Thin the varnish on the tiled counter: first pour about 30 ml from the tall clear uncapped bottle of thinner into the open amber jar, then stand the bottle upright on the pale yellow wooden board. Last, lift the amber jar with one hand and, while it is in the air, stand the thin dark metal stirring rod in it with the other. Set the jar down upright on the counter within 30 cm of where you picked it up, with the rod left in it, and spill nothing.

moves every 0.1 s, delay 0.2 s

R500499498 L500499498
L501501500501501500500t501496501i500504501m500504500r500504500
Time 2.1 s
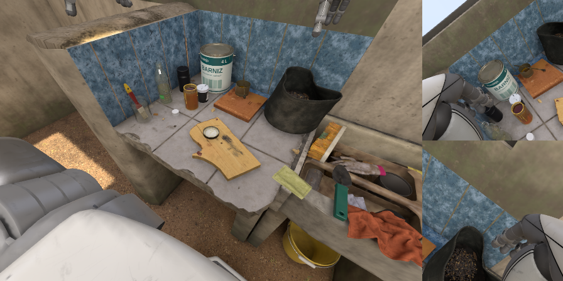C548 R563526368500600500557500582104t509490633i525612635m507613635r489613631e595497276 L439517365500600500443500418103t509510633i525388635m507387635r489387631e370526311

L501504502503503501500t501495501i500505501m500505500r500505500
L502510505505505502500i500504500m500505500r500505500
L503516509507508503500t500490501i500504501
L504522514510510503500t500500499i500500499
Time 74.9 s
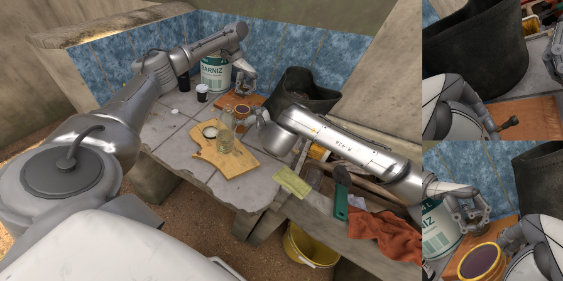C549 R525605373435549558567500574059t513514634i525588636m506590635r489588631e609577270 L532606413490599486402493518000t519455622i519438624m507453574r489457566e456557361

Rt496511498 Lt500494498m500500497r500499497
Rt496511498
Rt496511498i500494499 Lt500494498m500499497r500499498
Rt496511499
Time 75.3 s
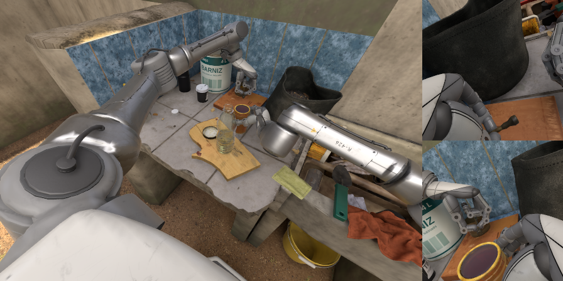C549 R525605373435549558567500574059t513514634i525588636m506590635r489588631e609577270 L532606413490599486402493518000t519455622i519438624m507453571r489455563e456557361

Rt496511499
Rt496511499i500494500 Lt500494498m500499499r500499499
Rt496511499
Rt496511499
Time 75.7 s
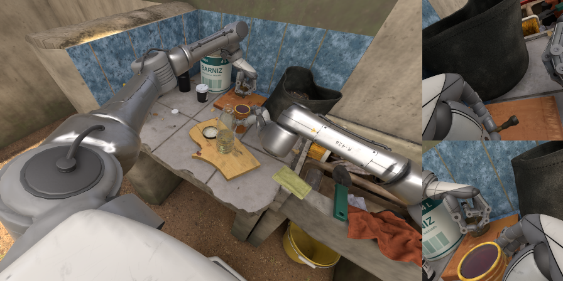C549 R525605373435549558567500574059t513514634i525588635m506590635r489588631e609577270 L532606413490599486402493518000t519455622i519438624m507452568r489455561e456557361

Rt496516498i500491500m500497500r501497499 Lt500490496i502510495m500500501r500500501
Rt497526495i499485498m500494499r501496499 Lt501484493i503516492
Rt498530494i499483498m500493499r500495499 Lt502482492i504518490
Rt498530493i499482497m500492498 Lt501482492i504518490
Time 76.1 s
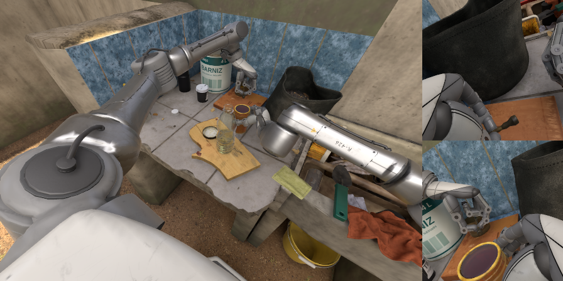C549 R525605373435549558567500574059t513514634i525588636m506590636r489588631e609577270 L532606413490599486402493518000t519455622i519438623m507451568r489454561e456557361

Rt498530493m500492499 Lt501483492r500500499
R500496498t498530493 L500497498t501483491i504519489m500500499
R500494498t498530493 L500496498t501483491
R500492499t498530494 L500494498t501483492
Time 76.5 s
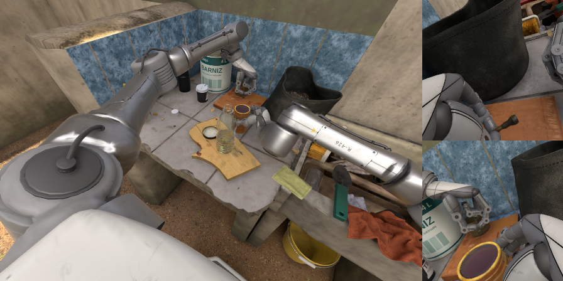C549 R525606373435549558567500574057t513515634i526587635m506589635r489588631e609577270 L532606413490599486402493518000t519454622i519438623m507451568r489454561e456557361

R500490499t498530494 L500492497t501483492
R500487499t498531494 L500490497t501483492
R500485499t498531494 L500489498t501483492
R500484499500499500500t498531494 L499487498t501483492
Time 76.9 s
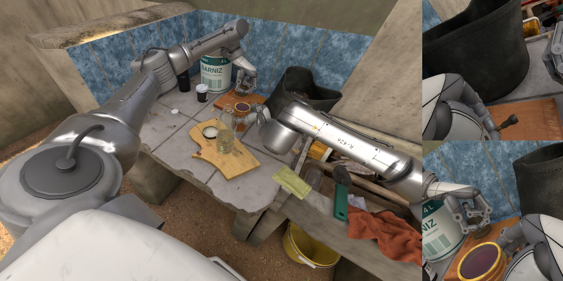C549 R525603373435549558567500574057t513515634i526587635m506589635r489587631e609576271 L532604413490599486402493518000t519454621i519439623m507451567r489454560e456556361

R500484499t498531494 L499487498t501483492
R500484500500499500500t498531493 L500487498t501483492
R499485500500498500500t498531493 L500487498t501483492
R499487500t498531493 L500488498t501483492
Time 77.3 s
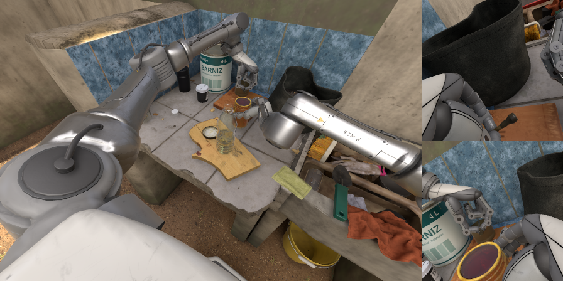C549 R525597373434549558566501575057t513515634i526587635m506589635r489587631e609572272 L532599413490599486402493518000t519454621i519439623m507451567r489454560e455554361

R499489499t498531493 L500490497t501483492
R499491499t498531494 L500493497t501483492
R500493499501499500500t498531494 L500495498t501483492
Rt498531493 Lt501483492
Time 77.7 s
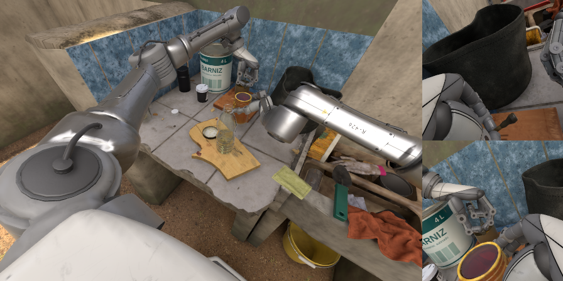C549 R524593374434549556565501576057t513515634i526587635m507589635r489587631e610568273 L532595413490599486402493518000t519454621i519439623m507451567r489454560e456552361

Rt498531493 L500498498t501483492
R500498498t498531493 Lt501483492
Rt498531494 Lt501483492
Rt498531494 Lt501483492
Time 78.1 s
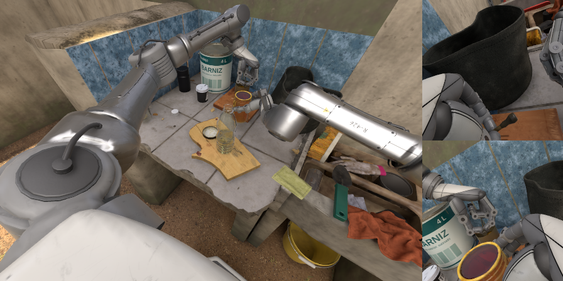C549 R524592374433549556564500577057t513515634i526587635m507589635r489587631e610567273 L532595413490599486402493518000t519454621i519439623m507451567r489454560e456552361

Rt498531493 Lt501483492
Rt498531493 Lt501483492
Rt498531493 Lt501483492
Rt498531493 Lt501483492
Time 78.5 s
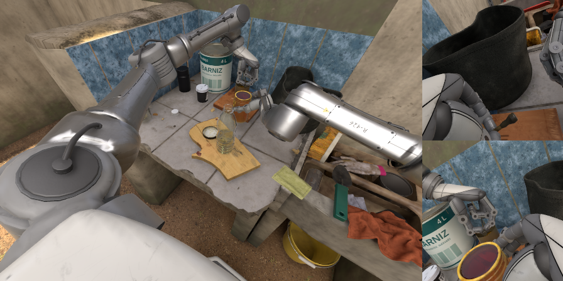C549 R524592374433549556564500577057t513515634i526587635m507589635r489587631e610567273 L532595413490599486402493518000t519454621i519439623m507451567r489454560e456552361

Rt498531493 Lt501483492
Rt498531494 Lt500483492
Rt498531494 Lt500483492
Rt498531493i498483497 Lt500483492
